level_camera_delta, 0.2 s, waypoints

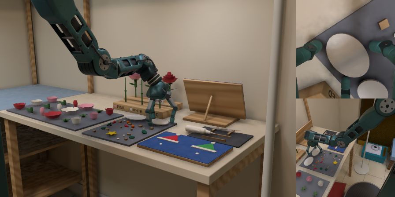R 38 362 1252, 0 100 -1, -99 0 14, 91, tips 0 -54 153, 47 27 152, -46 27 153. Base. Camera 387, 0 21 98, 100 2 0

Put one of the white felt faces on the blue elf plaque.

R500500500500499500479t500512500i489494500m510494500 B500500500
